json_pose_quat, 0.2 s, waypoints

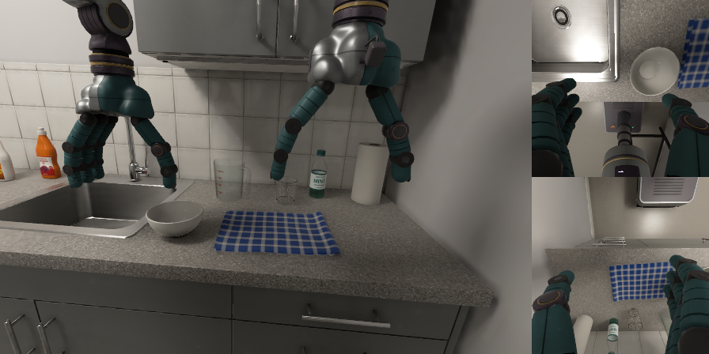R 638 -454 1165, 0 0 -100, 0 100 0, 202, tips 0 -119 232, 37 116 235, 0 116 235, -37 116 235. L 734 43 1083, 0 0 -100, 0 -100 0, 186, tips 0 109 232, 37 -105 235, 0 -105 235, -37 -105 235. Camera 183 -341 1271, 95 6 -29, 7 -100 4
{"right": {"position": [0.638, -0.454, 1.165], "rotation": [0.000, 0.000, -1.000, -0.001], "gripper": 0.202, "thumb": [0.000, -0.119, 0.232], "index": [0.037, 0.116, 0.235], "middle": [0.000, 0.116, 0.235], "ring": [-0.037, 0.116, 0.235]}, "left": {"position": [0.734, 0.043, 1.083], "rotation": [0.000, -1.000, 0.000, 0.002], "gripper": 0.186, "thumb": [0.000, 0.109, 0.232], "index": [0.037, -0.105, 0.235], "middle": [0.000, -0.105, 0.235], "ring": [-0.037, -0.105, 0.235]}}

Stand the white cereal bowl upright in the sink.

{"right": {"position": [0.639, -0.454, 1.165]}, "left": {"position": [0.760, -0.035, 1.053], "rotation": [0.000, -1.000, 0.000, 0.000], "gripper": 0.175, "thumb": [0.000, 0.101, 0.234], "index": [0.037, -0.097, 0.236], "middle": [0.000, -0.097, 0.236], "ring": [-0.037, -0.097, 0.236]}}
